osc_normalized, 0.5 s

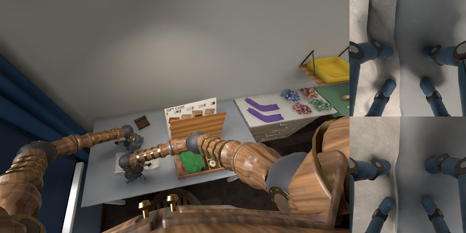R 377 210 18, 0 0 -100, -70 72 0, 80, tips 0 -50 179, 50 0 179, 1 50 179, -50 0 179. L 567 207 19, 0 0 -100, 72 70 0, 69, tips 0 45 179, 45 0 179, 0 -44 178, -45 0 179. Base. Camera 106 -11 1076, 55 -11 -83, -19 -98 0

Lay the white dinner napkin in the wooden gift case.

[0.020, 0.003, -0.002, 0.000, 0.000, 0.000, 0.33, 0.000, 0.051, -0.003, -0.045, -0.001, 0.001, -0.005, -0.049, 0.000, 0.051, -0.003, -0.005, -0.021, 0.001, -0.001, 0.000, 0.000, 0.000, 0.45, 0.000, -0.064, 0.000, -0.056, 0.003, 0.001, -0.001, 0.047, -0.002, 0.058, 0.000, 0.000, 0.000, 0.000, 0.000]
